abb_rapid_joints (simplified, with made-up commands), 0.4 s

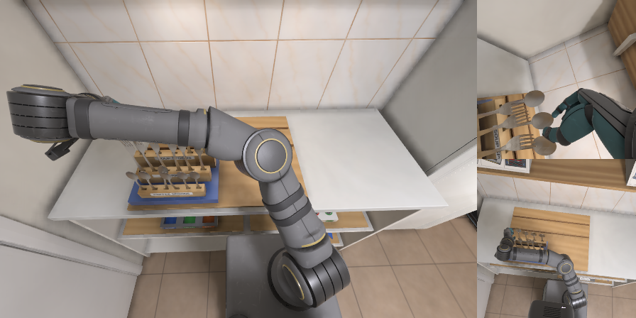R joints -24 47 88 66 77 -100 -129, 371 413 277, 33 -26 -91, 88 43 20, 12, tips 13 22 104, 13 56 105, 5 37 62. Torso joints 452. Base. Head -2 53. Camera 13 157 595, 60 -2 -80, -3 -100 0
MoveAbsJ [-23.8,46.7,88.0,66.5,77.3,-99.8,-128.5], v10, fine, tool0;
g_MoveTo 11.7;
Set_thumb [12.9,22.2,104.2];
Set_index [13.1,56.4,104.9];
Set_middle [5.3,36.7,62.4];
Set_torso [451.7];
Set_base [0.0,0.0,0.0];
Set_head [-1.9,53.1];

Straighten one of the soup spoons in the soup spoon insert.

MoveAbsJ [-29.0,50.9,86.3,47.3,79.1,-101.6,-122.4], v200, fine, tool0;
g_MoveTo 11.5;
Set_thumb [13.0,22.0,104.2];
Set_index [13.1,56.5,104.9];
Set_middle [5.8,36.8,62.1];
Set_base [0.0,-0.1,0.0];
